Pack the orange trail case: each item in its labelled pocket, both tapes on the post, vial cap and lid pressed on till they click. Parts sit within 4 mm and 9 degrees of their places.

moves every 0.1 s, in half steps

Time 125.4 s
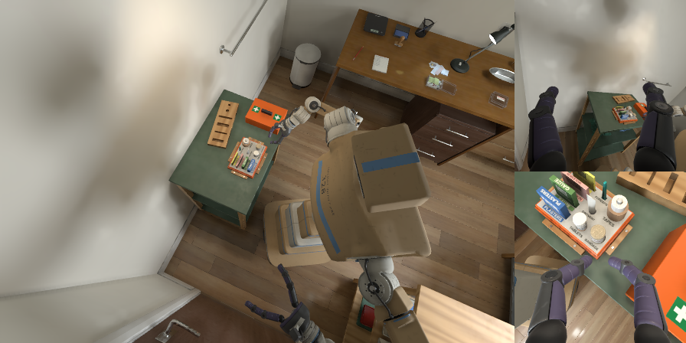C569 R535795415442581487478500598024t500479646i500520646e626742409 L513692237430507571565464567126t500575646i500426647e613672166

B465476428
B466477430
B469479437
B475483451
B483488466
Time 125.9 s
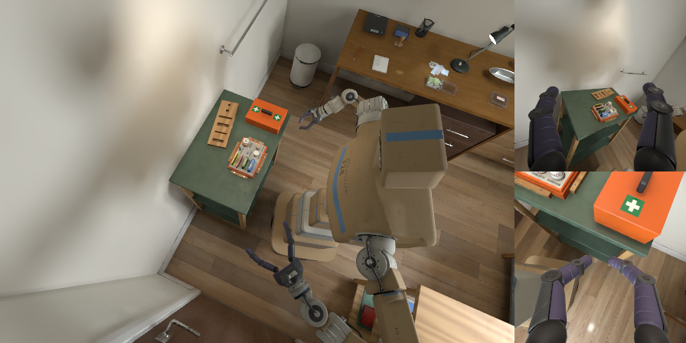C569 R578795438441581500501500600024t500479646i500520646e664742411 L516692269448507585578464551126t500575646i500426647e597673178

B492495483
hold
hold
hold
hold
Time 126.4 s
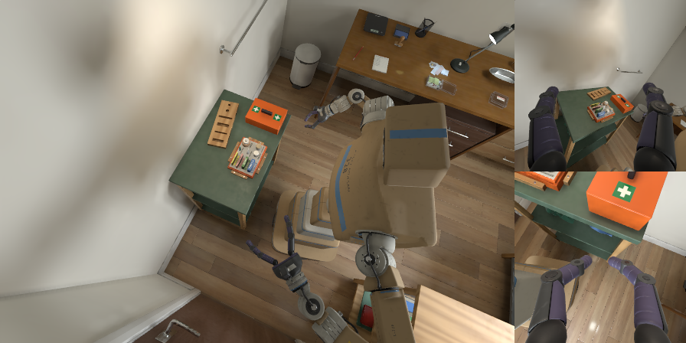C569 R583795439441581502504500600024t500479646i500520646e669742411 L516693272450507587579463548126t500575646i500426647e595673179

hold
R483496507500504500500
R459492515500508502500
R435490525502512502500
R418488530502514502500
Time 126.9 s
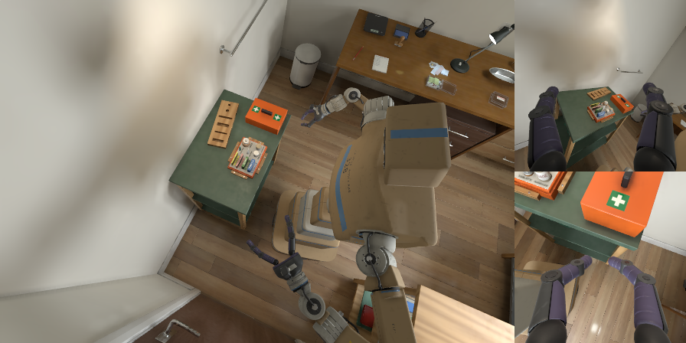C569 R575794442440580505509500600024t500479646i500520646e664745415 L516693272450507587580464548126t500575646i500426647e595673179

R407488534502516502500
R402486536499518504500
R404486536501518504500
R404484536501518504500
R403484534501518504500
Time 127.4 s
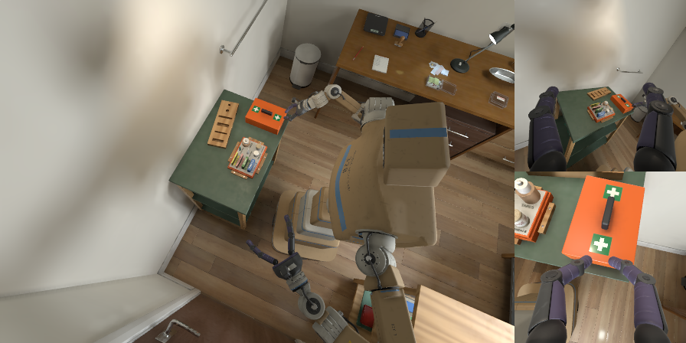C569 R550791451440579515524500597024t500479646i500520646e642750424 L516693273450507587579463548126t500575646i500426647e595673179

R405484534501518504500
R409490533502516502500
R418496530502514502500
R437506522502512502500
R465514512501512504500
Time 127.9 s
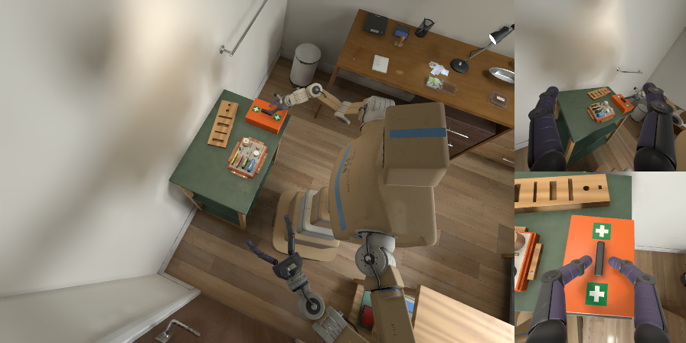C569 R528790460441577523537500593024t500479646i500520646e622751427 L516693273450507587579463548126t500575646i500426647e595672179

R489510504
R500504500
hold
hold
hold
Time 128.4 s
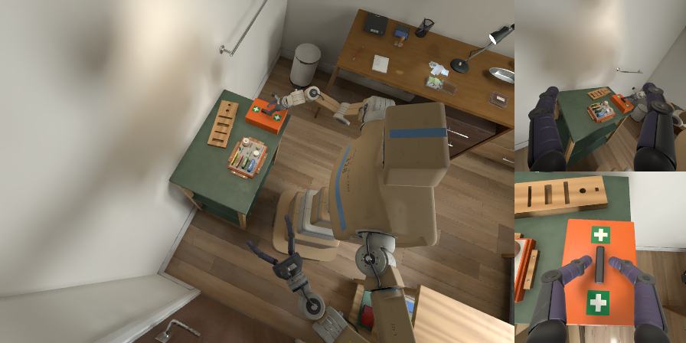C569 R526792460441576525540500592024t500479646i500520646e622751426 L516693273450507587580463548126t500575646i500426647e595672179

hold
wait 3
R502508500500502500500
R502518500
R502524500
R502522500
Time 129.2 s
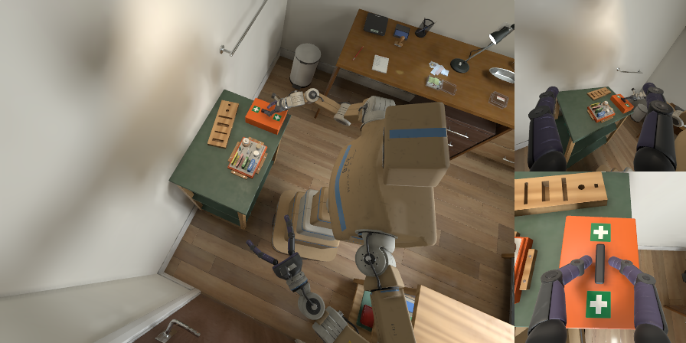C569 R526795460441577526540500592024t500479646i500520646e622752425 L516693273450507587579463548126t500575646i500426647e595672179

R502520500
R502516500
R504510501
hold
hold
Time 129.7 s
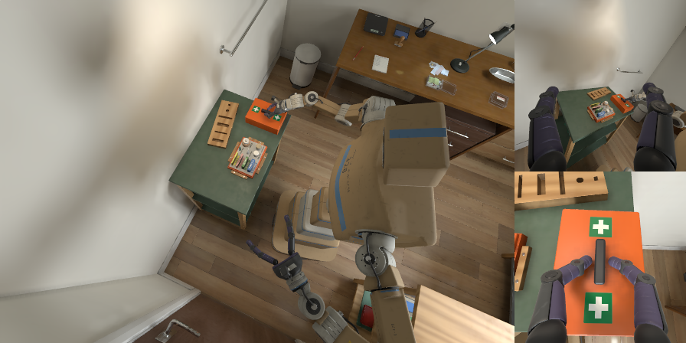C569 R526799460441576526540500591024t500479646i500520646e623752425 L516693273450507587580463548126t500575646i500426647e595672179

hold
R500500500t500505500i500495500
R500502500
Rt500505500i500495500
Rt500505500i500495500
Rt500505500i500495500
Rt500501500i500499500
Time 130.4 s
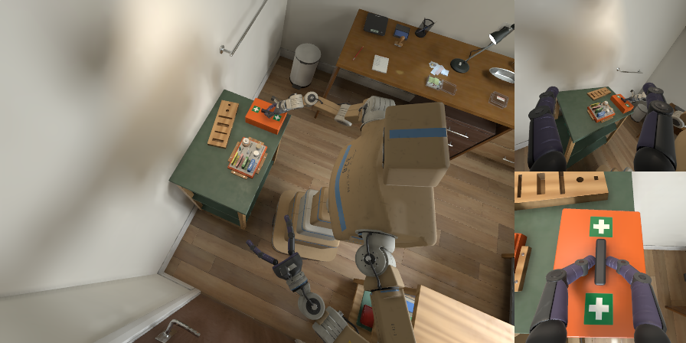C569 R526800460441576526540500591013t500486647i500515647e623752424 L516693273450507587580463548126t500575646i500426647e595672179

Rt500506497i500490496
Rt500511494i500482491
Rt500516492i500476488
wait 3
R502490500
R502482498500498500500
R500468498500488500500
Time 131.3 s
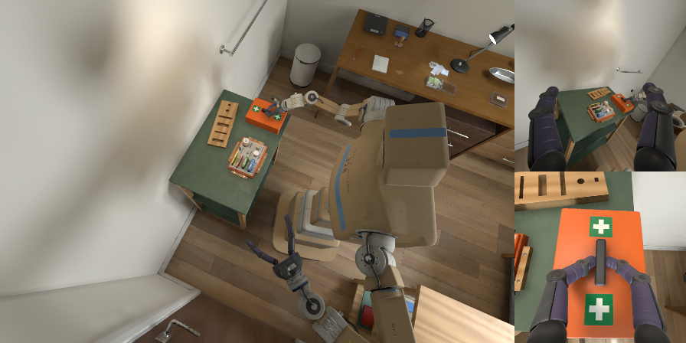C569 R526798460441577525539500592010t500487645i500514646e623752425 L516693273450507587580463548126t500575646i500426647e595672179

R497456493500476500500
R491440482500460500500
R484430463500448500500e467464547
R476432441500444500500
R467440419498444500500e452458542
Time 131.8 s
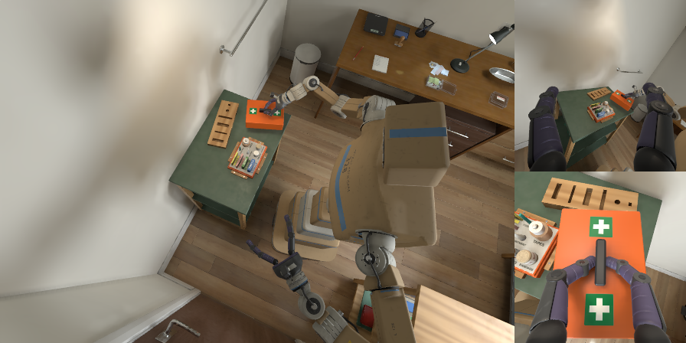C569 R522783450435576501501499600010t500487645i500514646e617746433 L516693273450507587580464548126t500575646i500426647e595672179

R460452406498444500500e452454542
R458464401498448500500e452452540
R457472397498448500500e447450533
R457474395498446500500e437448525
R457474397500446500500e426446516
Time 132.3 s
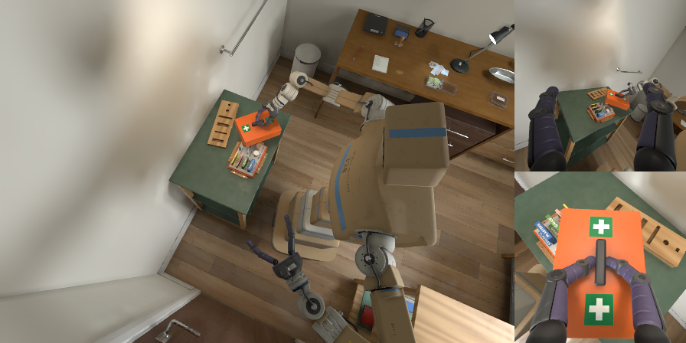C569 R511776424442577473457500590010t500487645i500514646e604735441 L516693273450507587579463548126t500575646i500426647e595672179

R455476395500446500500e418446504
R454478394498448500500e412444493
R455486397498448500500e407450476
R461504410500446500500e402456454
R467520423500444500500e397454437
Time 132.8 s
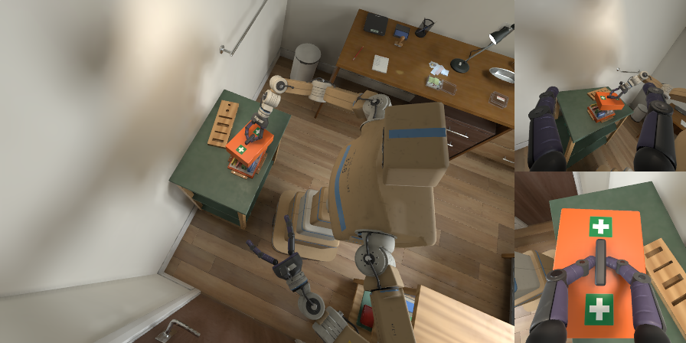C569 R500775398461577449421500561010t500487645i500514646e582722437 L516693273450507587579463549126t500575646i500426647e595672179

R480534450498452500500e407448437
R492544474498460500500e413442426
R499546496500476502500e433456431
R499548504e454476437
R503548507e474498451
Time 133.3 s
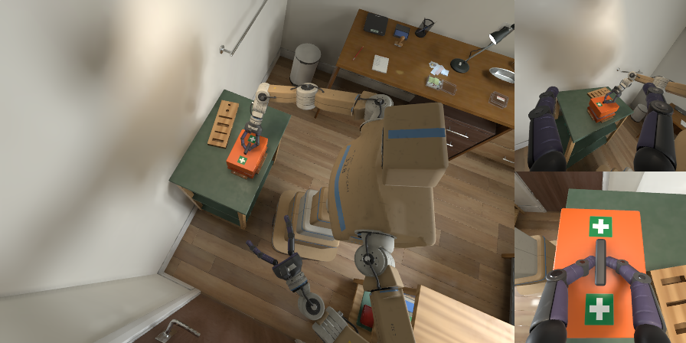C569 R497787393475576440408501540010t500487645i500514646e563712420 L516693272450507587579463548126t500575646i500426647e595672179

R505542505502502500500e485508461
R506528501
hold
hold
hold
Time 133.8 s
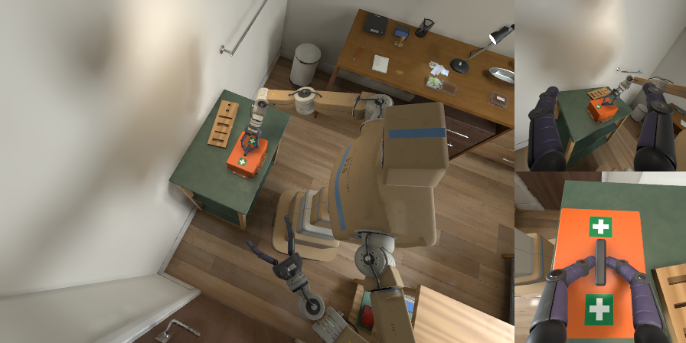C569 R497792393474577441408500540010t500487645i500514646e562713415 L516693272450507587579463548126t500575646i500426647e595672179

hold
hold
R506496501
R508494501
hold
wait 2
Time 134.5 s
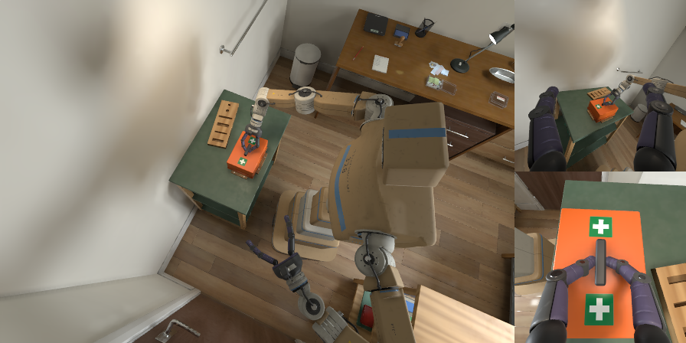C569 R498792393474577441409500540010t500487645i500514646e562713416 L516693272450507587580463548126t500575646i500426647e595672179

R506498499
R507502497500500502500e507508509
R507506497502502502500
R506506499
R506504501
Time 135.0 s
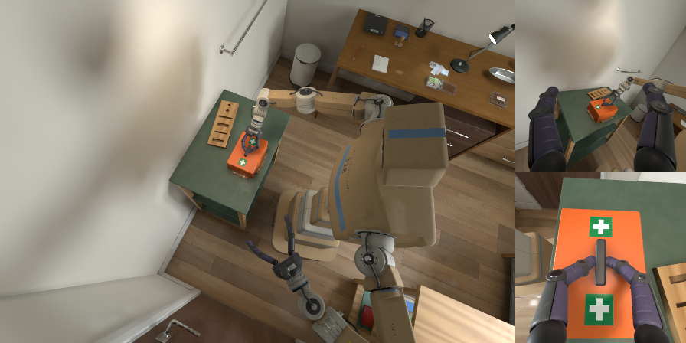C569 R498794393473577442409499541010t500487645i500514646e563715418 L516693272450507587580463548126t500575646i500426647e595672179

R506504501
R506504499
R506502499
hold
hold
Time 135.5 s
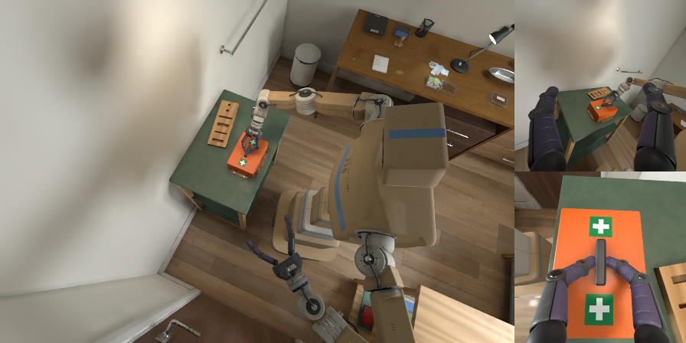C569 R498795393473577442409499541010t500487645i500514646e563715416 L516693272450507587580463548126t500575646i500426647e595672179

R504502501
R504506501
R506510499
R506514499500500500500
R506518501
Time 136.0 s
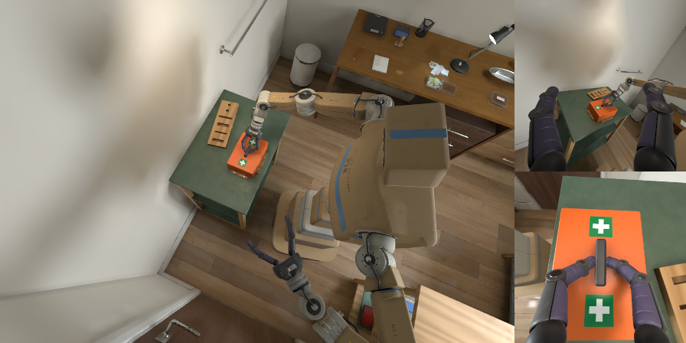C569 R498796393473576441409499541010t500487645i500513645e563716415 L516693272450507587580463548126t500575646i500426647e595672179

R506520501
hold
hold
hold
R508520501
R508524501
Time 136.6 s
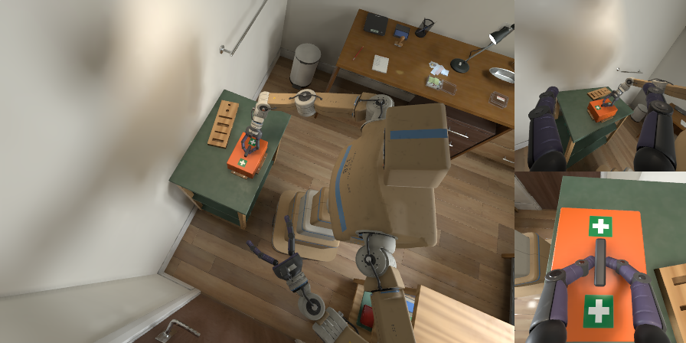C569 R498796393472576441409499541009t500487645i500513645e562716415 L516693272450507587580463548126t500575646i500426647e595673179

R508526501
R508528501
hold
hold
hold
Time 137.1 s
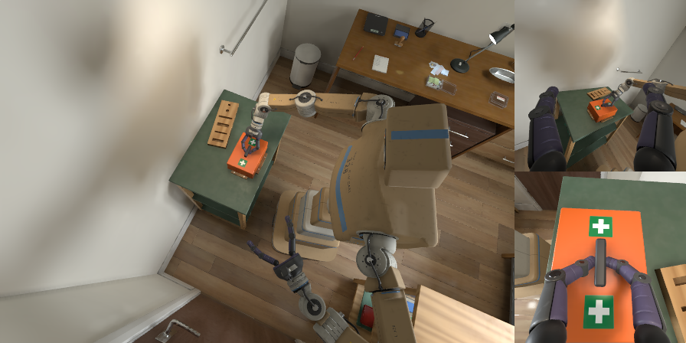C569 R498796393472575440409499541009t500487644i500513645e562716414 L516693272450507587580464548126t500575646i500426647e595673179

R508514501
R508500501
R506492501
R506486501
R508486501
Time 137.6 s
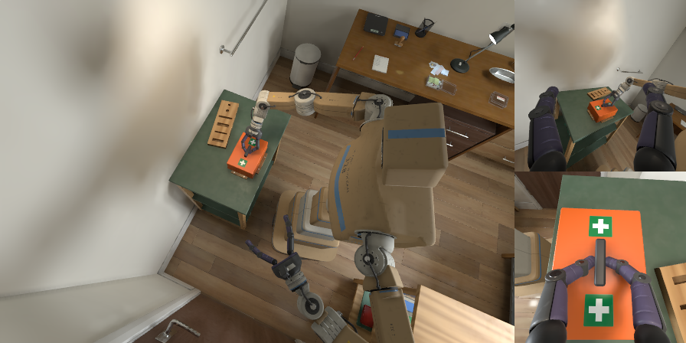C569 R498796393473577442409500541010t500486645i500513645e563715416 L515693273450507587579463548126t500575646i500426647e595673179

hold
hold
hold
R504494499
hold
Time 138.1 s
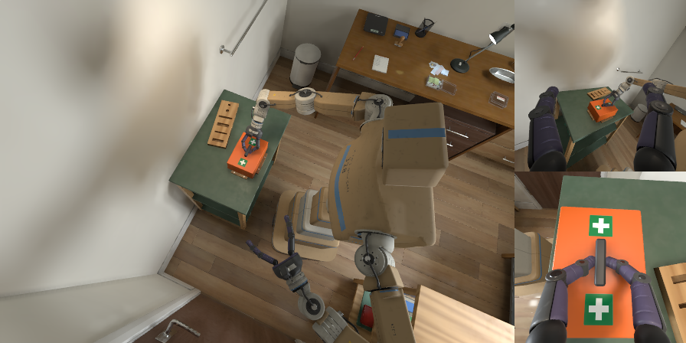C569 R498795393473577442409499541010t500486645i500513646e563715416 L516693272450507587579463548126t500575646i500426647e596672179

hold
hold
R506496499t500512495i500483493
R506498499t500504499i500494498
Rt500499500i500501500
Rt500497500i500503500
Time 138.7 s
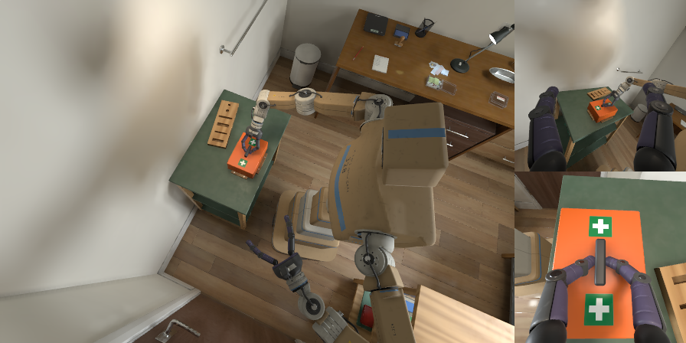C569 R498796393473577442409499541012t500485646i500514646e563716416 L516693272450507587579463548126t500575646i500426647e596672179

Rt500495500i500505500
R506494501t500485500i500515500
R506488499
R506478499e509498520
R506468501t500497500e518498536
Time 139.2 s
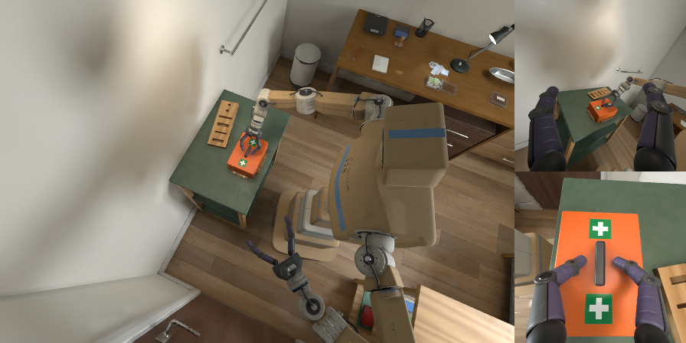C569 R498793393473577442409499541042t500470646i500528646e564715418 L516693272450507587580463548126t500575646i500426647e595672179

R507460505e521496540
R514454515e523492541
R520450526
R524444539
R527438545
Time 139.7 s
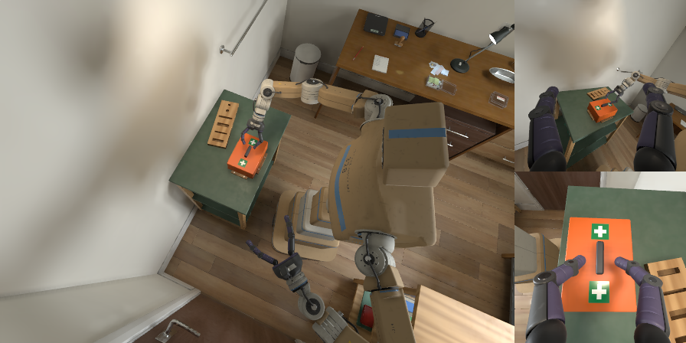C569 R500782398473577442409499541044t500470646i500530646e570713430 L516693272450507587580463548126t500575646i500426647e595672179

R524444539e522472538
R519456530e517472529
R512478514
R505490505
hold
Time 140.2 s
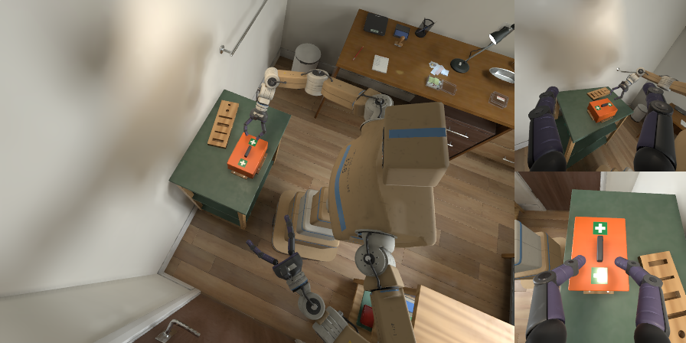C569 R504773405473577442409499541044t500470646i500530646e574709437 L516693273450507587580463548126t500575646i500426647e595672179

hold
hold
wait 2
R502498498
hold
hold
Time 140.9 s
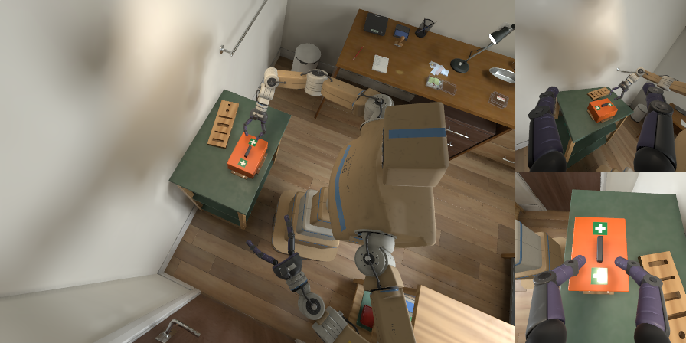C569 R503774404473577442409499541044t500470646i500530646e574709437 L516693273450507587579463548126t500575646i500426647e595672179

hold
hold
hold
hold
hold
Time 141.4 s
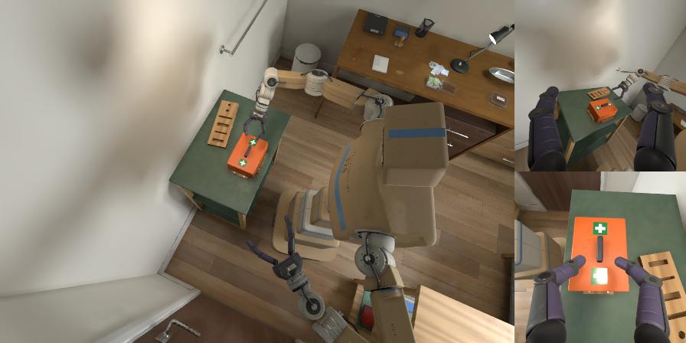C569 R503774404473577442409499541044t500470646i500530646e574709437 L516693273450507587580463548126t500575646i500426647e595672179

hold
hold
hold
hold
hold
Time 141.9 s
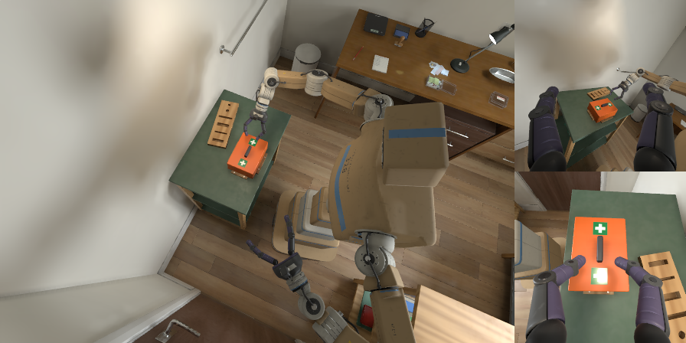C569 R503774404473577442409499541044t500470646i500530646e574709437 L516693273450507587580463548126t500575646i500426647e595672179

done
